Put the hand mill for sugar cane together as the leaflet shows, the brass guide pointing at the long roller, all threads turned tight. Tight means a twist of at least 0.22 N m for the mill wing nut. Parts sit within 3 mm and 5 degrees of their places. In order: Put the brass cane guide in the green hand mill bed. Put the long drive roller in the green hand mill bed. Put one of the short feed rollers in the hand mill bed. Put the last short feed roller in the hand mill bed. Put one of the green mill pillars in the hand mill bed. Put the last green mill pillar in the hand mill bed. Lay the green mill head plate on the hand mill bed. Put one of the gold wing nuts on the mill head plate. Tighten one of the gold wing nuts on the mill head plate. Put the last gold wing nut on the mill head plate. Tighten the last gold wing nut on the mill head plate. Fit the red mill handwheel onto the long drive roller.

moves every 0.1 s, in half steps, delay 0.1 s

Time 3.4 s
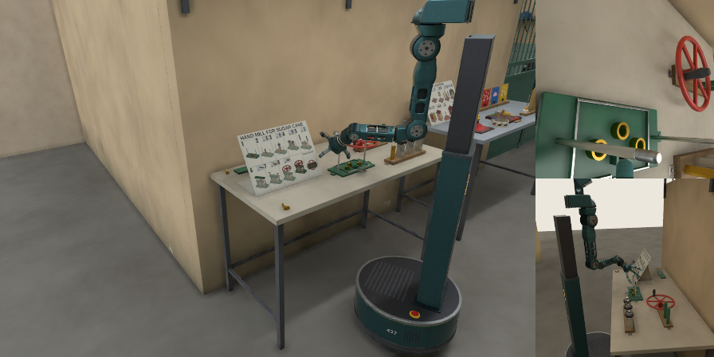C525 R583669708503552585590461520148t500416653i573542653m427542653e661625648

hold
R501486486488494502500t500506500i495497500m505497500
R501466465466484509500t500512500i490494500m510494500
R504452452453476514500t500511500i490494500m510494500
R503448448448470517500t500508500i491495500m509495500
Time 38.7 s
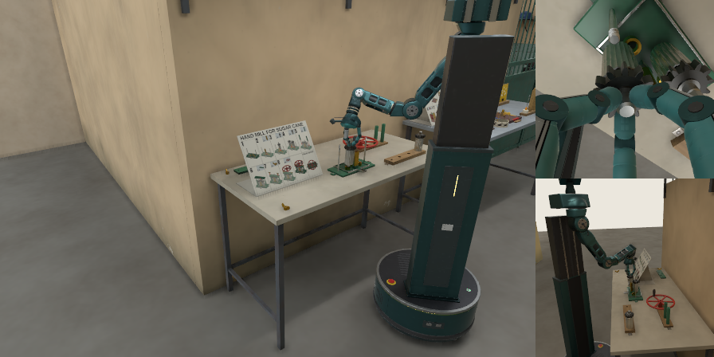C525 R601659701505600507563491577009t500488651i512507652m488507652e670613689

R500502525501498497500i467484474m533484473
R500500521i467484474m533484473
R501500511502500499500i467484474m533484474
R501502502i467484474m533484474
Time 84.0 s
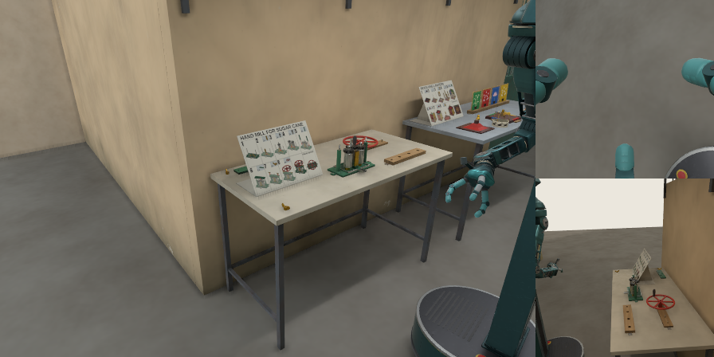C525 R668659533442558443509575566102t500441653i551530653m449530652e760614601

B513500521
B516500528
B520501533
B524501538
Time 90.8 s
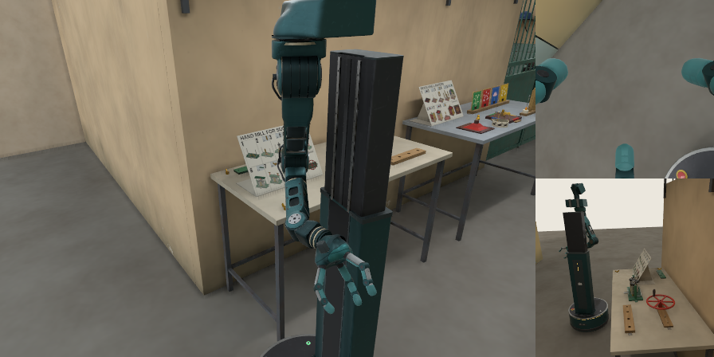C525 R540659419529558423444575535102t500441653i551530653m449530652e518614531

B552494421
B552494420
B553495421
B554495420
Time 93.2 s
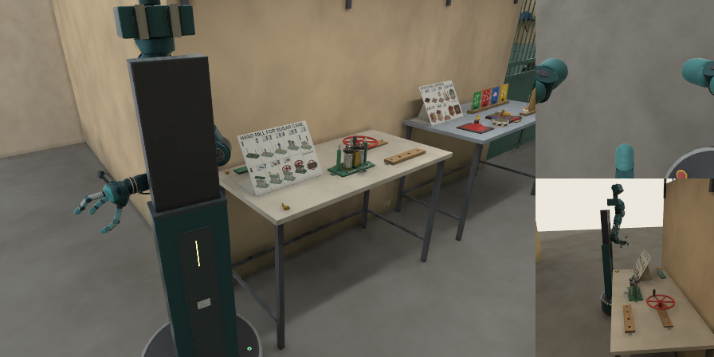C525 R342659529425557467532575558102t500441653i551530653m449530652e452614557

B540498442
B538498444
B536498447
B534498451
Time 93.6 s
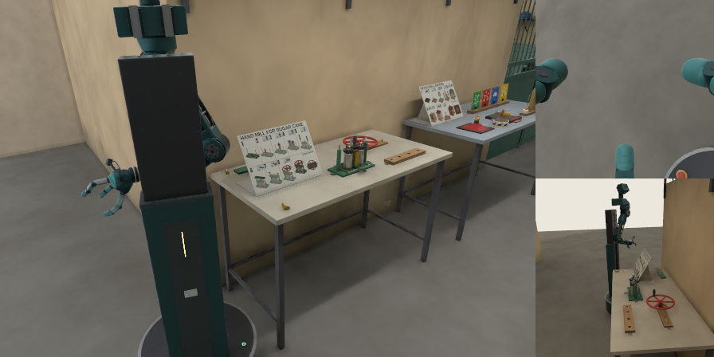C525 R335659560420558482542575551102t500441653i551530653m449530652e449614567

B532499454
B529499457
B527499459
B525499463
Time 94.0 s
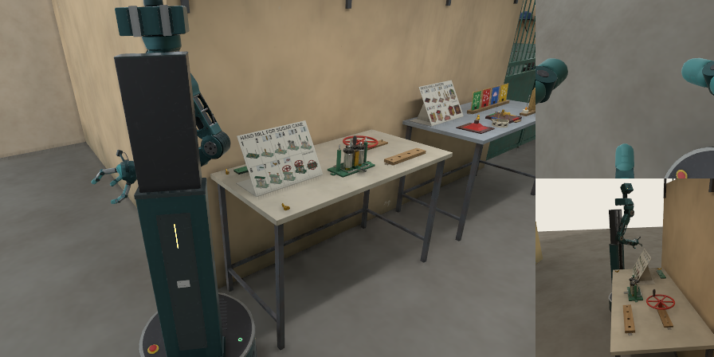C525 R334659584418557494549575544102t500441653i551530653m449530652e447614575

B523499468
B520500471
B518500474
B515500476
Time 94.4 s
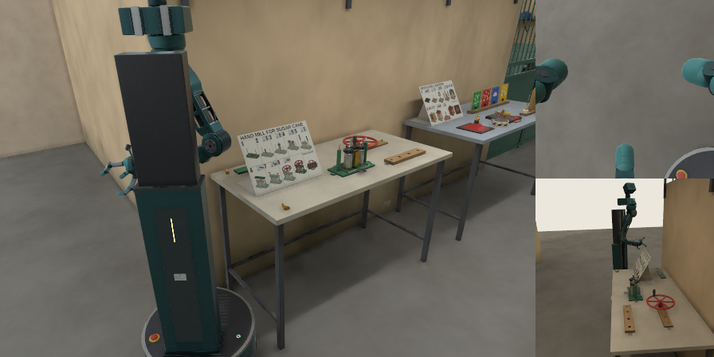C525 R335659601418557502554575539102t500441653i551530653m449530652e447614581

B513500479
R499500498 B510500483
B508500486
R499500498 B505500490
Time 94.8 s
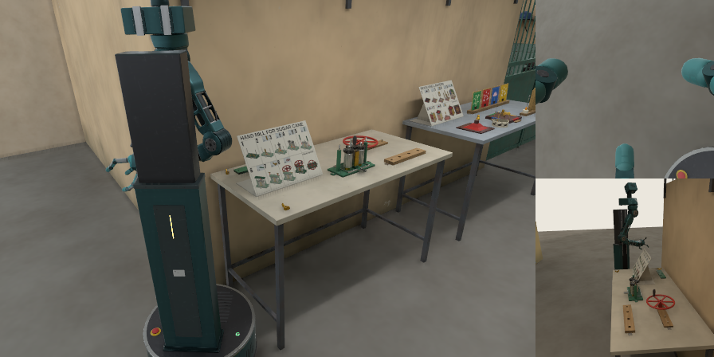C525 R337659611418557507556575536102t500441653i551530653m449530652e448614584

B502500494
R501500497
hold
hold
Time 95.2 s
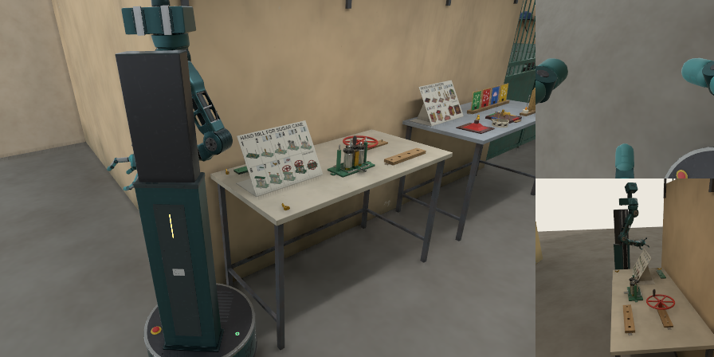C525 R337659612419557508556575535102t500441653i551530653m449530652e448614585

hold
B500500500
R500504500
R500516500e500518500
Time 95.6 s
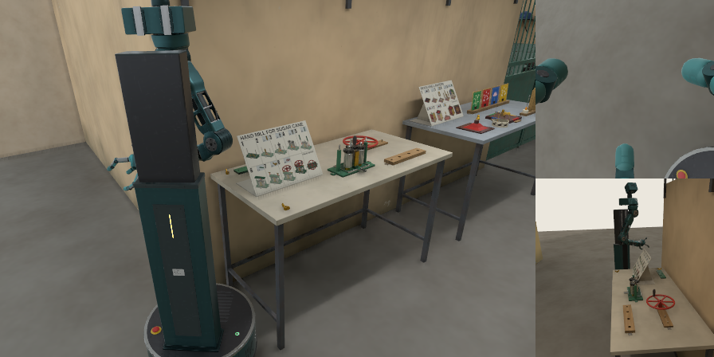C525 R337659612418557508556575535102t500441653i551530653m449530652e448614585

R500534500e499536498
R500546500e500544500
R500554500e496544502
R500548500e496542502
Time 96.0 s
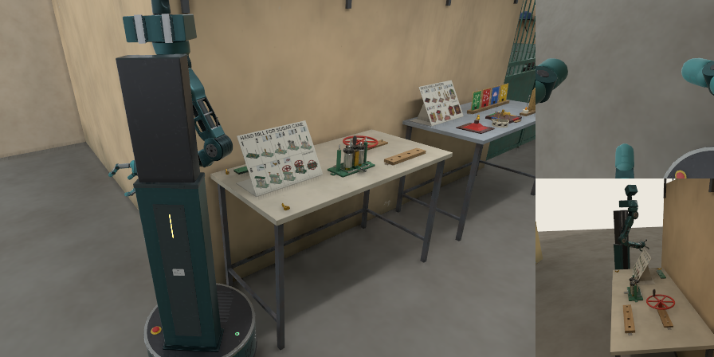C525 R337667612419557508556575535102t500441653i551530653m449530652e448620585

R500540500e500540500
R500540500e500540500
R500540500e500540500
R500538500e500540500
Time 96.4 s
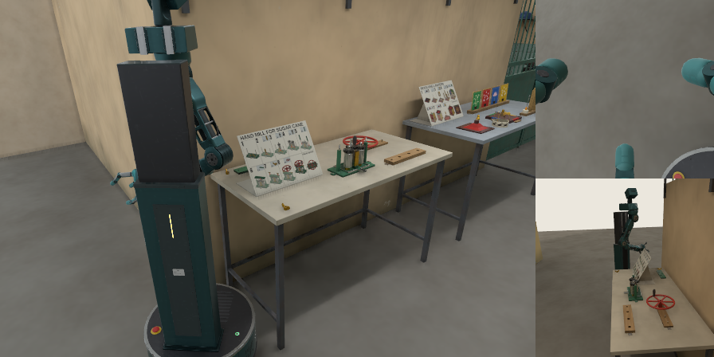C525 R337677612418557508556575535102t500441653i551530653m449530652e448629585

R500532500e504540498
R500520500e505532497
hold
hold
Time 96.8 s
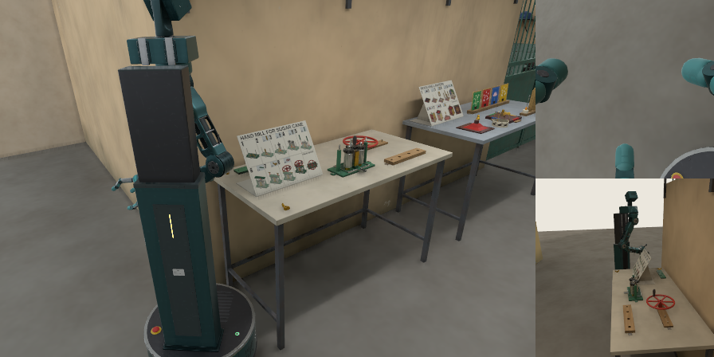C525 R337683612419557508556575535102t500441653i551530653m449530652e448637585

hold
hold
hold
R484500516524488494500
R468500533550476487500
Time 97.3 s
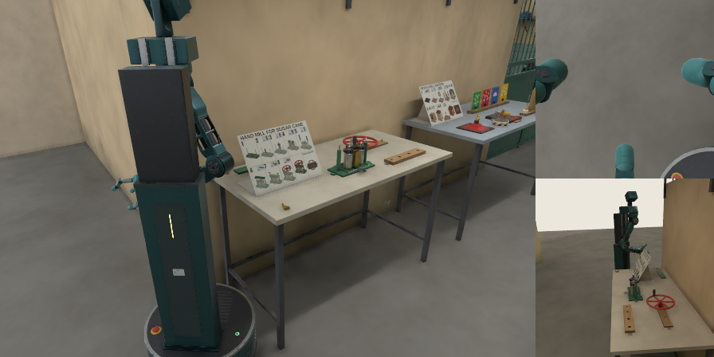C525 R337682612419557508556575535102t500441653i551530653m449530652e448637585

R467500543559470484500
R478498546556466481500
R493498549554464477500
R509500554553464476500
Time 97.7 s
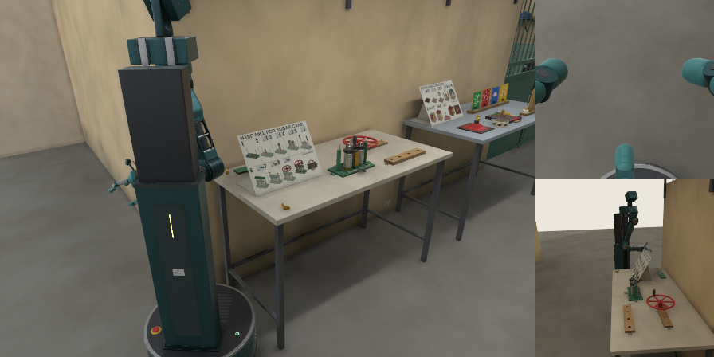C525 R331682621422561515551548571102t500441653i551530653m449530652e436642585

R524502560554466473500
R539504567552468469500
R555506575552470467500
R569506581552472465500
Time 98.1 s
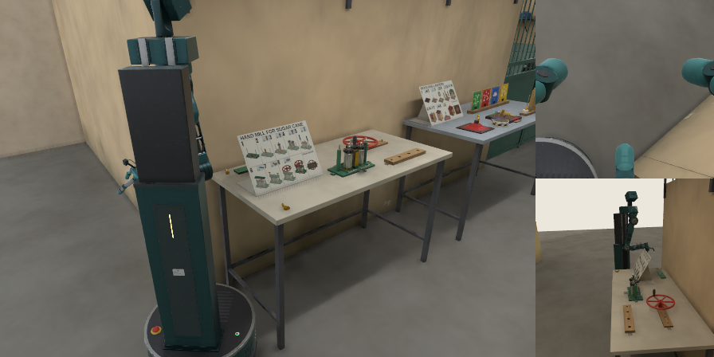C525 R336683634430568522535505594102t500441653i551530653m449530652e425646587

R584506582552476465500
R593504583551478463500
R599500581549478464500
R600498580548478462500
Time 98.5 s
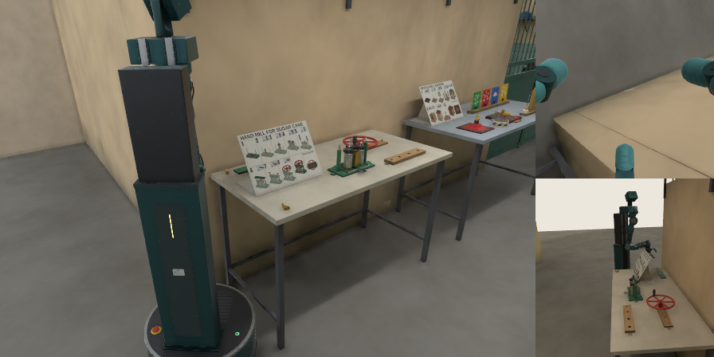C525 R354684652443573537512463592102t500441653i551530653m449530652e418647589

R600498578545480462500
R598494579542480461500
R602496574535478456500
R608498569529476452500
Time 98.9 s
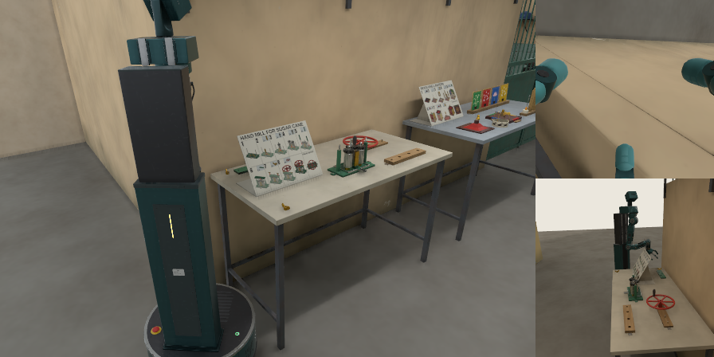C525 R376683670455572553484435574102t500441653i551530653m449530652e413648590

R610500568523474451500
R610498568518472449500
R609498566509470450500
R611500562500470450500
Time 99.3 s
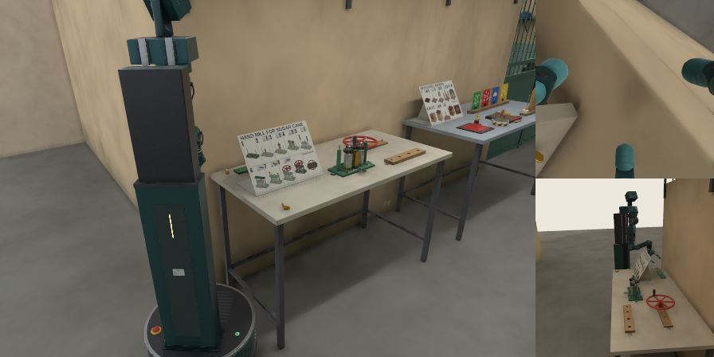C525 R401683685470575559448435556102t500441653i551530653m449530652e410649598

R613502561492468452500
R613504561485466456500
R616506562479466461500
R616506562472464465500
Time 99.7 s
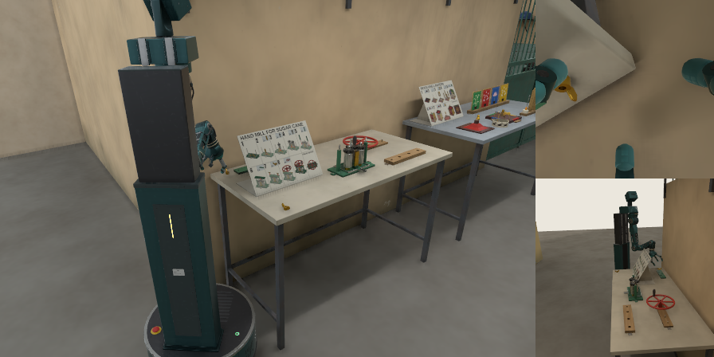C525 R426683698484585549418460542102t500441653i551530653m449530652e411649615

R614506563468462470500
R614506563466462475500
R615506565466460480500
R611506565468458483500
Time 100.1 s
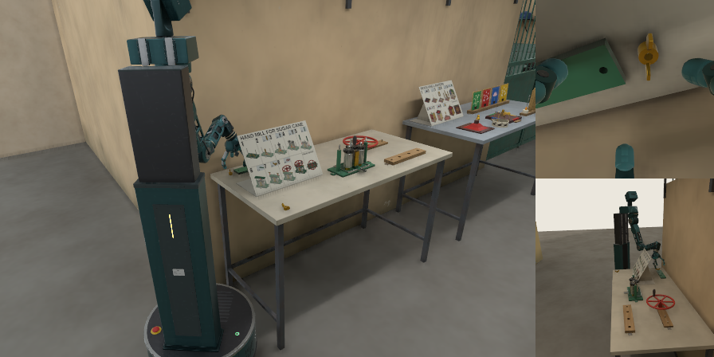C525 R452685711493597525404487523102t500441653i551530653m449530652e420642639

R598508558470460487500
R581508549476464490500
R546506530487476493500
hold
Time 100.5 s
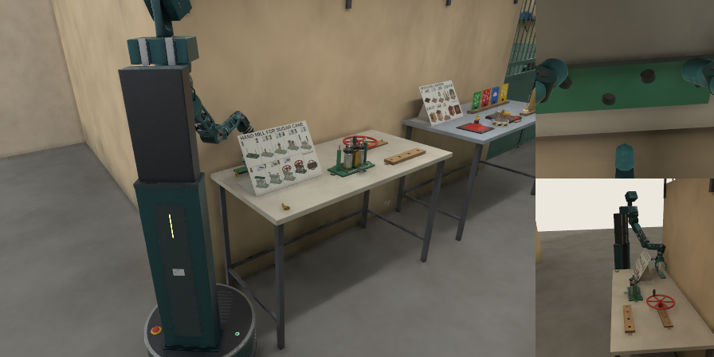C525 R474686722499600501400499497102t500441653i551530653m449530652e432626659

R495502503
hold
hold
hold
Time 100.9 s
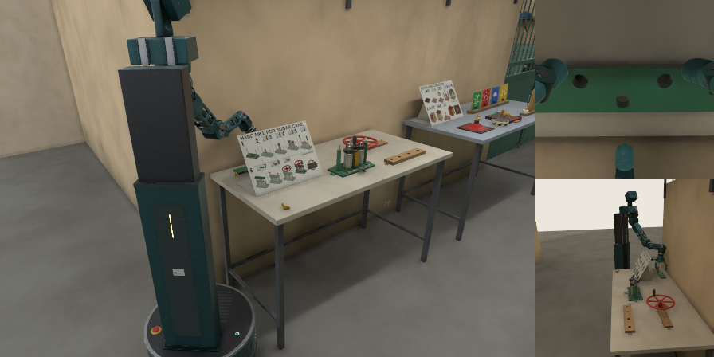C525 R475686723500600500400500493102t500441653i551530653m449530652e432625661

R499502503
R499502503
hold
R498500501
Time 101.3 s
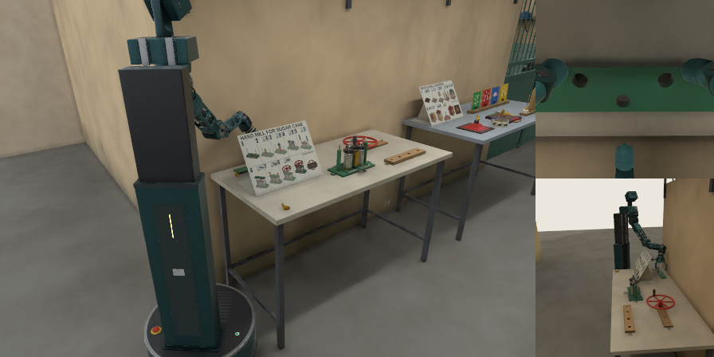C525 R475687724500600500400500493102t500441653i551530653m449530652e432624661

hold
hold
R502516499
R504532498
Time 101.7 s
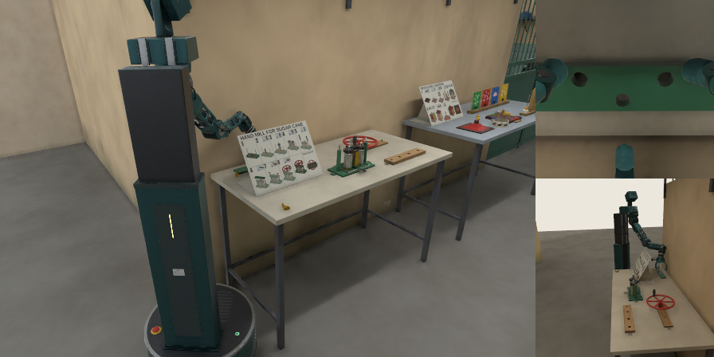C525 R475687724500600500400500493102t500441653i551530653m449530652e432624661

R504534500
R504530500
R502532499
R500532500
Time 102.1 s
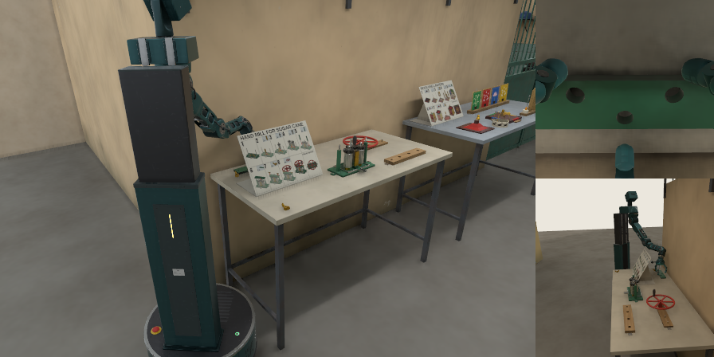C525 R476695723500600500400500493102t500441653i551530653m449530652e433623663

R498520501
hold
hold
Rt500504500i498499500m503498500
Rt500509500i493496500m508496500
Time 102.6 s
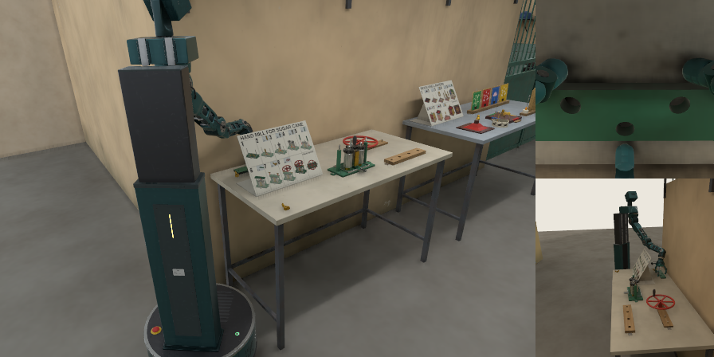C525 R476698724500600500400500493102t500441653i552530653m449530652e434621664

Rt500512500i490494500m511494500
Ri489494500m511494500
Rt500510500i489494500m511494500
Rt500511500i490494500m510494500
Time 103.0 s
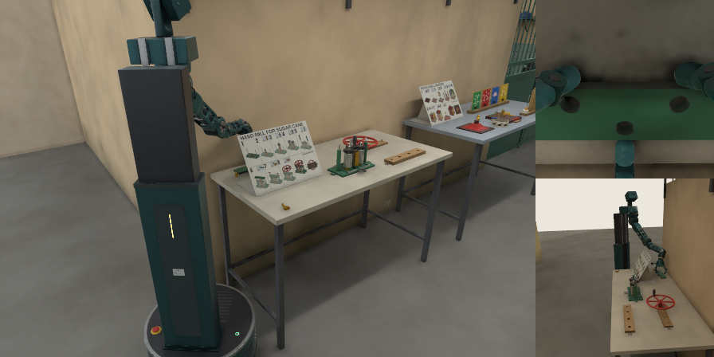C525 R476698724500600500400500493083t500452653i545526652m457525652e434621664

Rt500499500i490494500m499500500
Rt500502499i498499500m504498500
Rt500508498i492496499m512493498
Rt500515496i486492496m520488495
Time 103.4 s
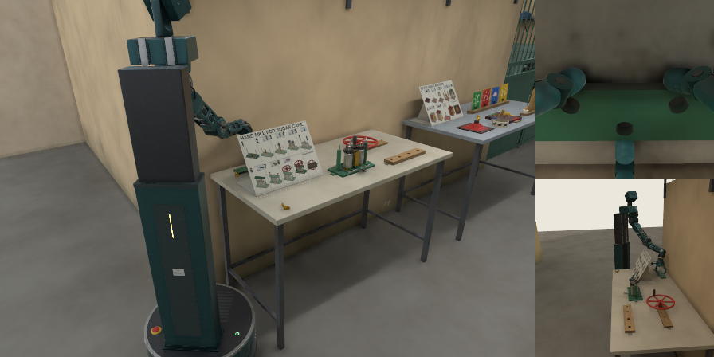C525 R476698723500600500400500493074t500456653i538522653m459524653e434622664

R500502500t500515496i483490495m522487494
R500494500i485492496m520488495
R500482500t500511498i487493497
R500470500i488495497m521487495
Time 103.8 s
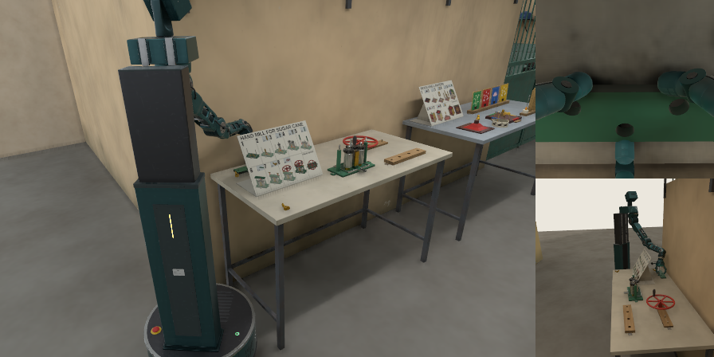C525 R476697723500600500400500493066t500462651i533519651m458524653e434622663

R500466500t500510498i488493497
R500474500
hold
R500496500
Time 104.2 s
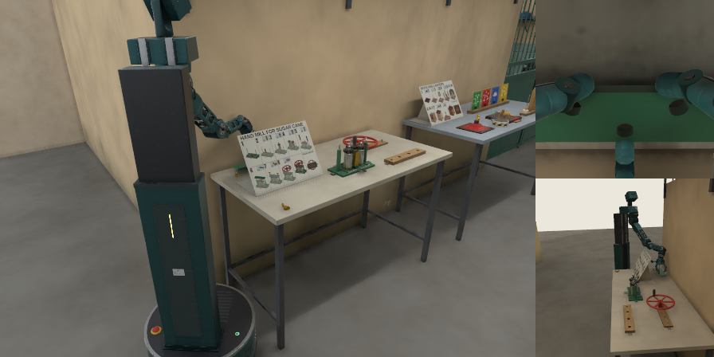C525 R476692723500600500400500493065t500463651i532518651m458524653e433624662

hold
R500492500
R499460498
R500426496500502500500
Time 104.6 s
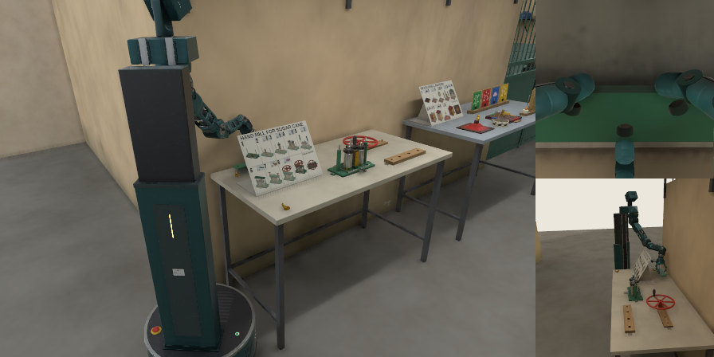C525 R476691724500600500400500493065t500463651i532518651m458524653e433624662

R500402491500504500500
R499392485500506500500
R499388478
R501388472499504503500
